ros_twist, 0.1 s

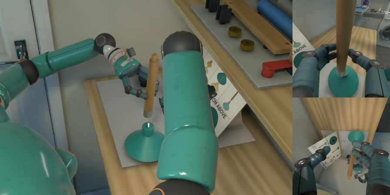R 411 -170 387, 39 19 -90, -85 45 -28, 50, tips 0 -34 146, 12 33 147, -12 33 147. L 503 77 234, 5 -95 -29, -100 -4 -3, 21, tips 0 22 144, 12 -16 146, -12 -16 146. Base. Camera -92 -597 944, 51 59 -63, 77 -63 3

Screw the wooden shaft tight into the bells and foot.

right_twist: {linear: {x: 0.013, y: 0.016, z: 0.013}, angular: {x: -0.79, y: -0.14, z: 1.36}}
right_gripper: {position: 0.050}
right_thumb: {thumb_x: 0.000, thumb_y: 0.000, thumb_z: 0.000}
right_index: {index_x: 0.000, index_y: 0.000, index_z: 0.000}
right_middle: {middle_x: 0.000, middle_y: 0.000, middle_z: 0.000}
left_twist: {linear: {x: -0.049, y: -0.021, z: -0.008}, angular: {x: -0.26, y: 0.02, z: -0.01}}
left_gripper: {position: 0.006}
left_thumb: {thumb_x: 0.000, thumb_y: 0.000, thumb_z: 0.000}
left_index: {index_x: 0.000, index_y: 0.000, index_z: 0.000}
left_middle: {middle_x: 0.000, middle_y: 0.000, middle_z: 0.000}
cmd_vel: {linear: {x: 0.000, y: 0.000}, angular: {z: 0.00}}
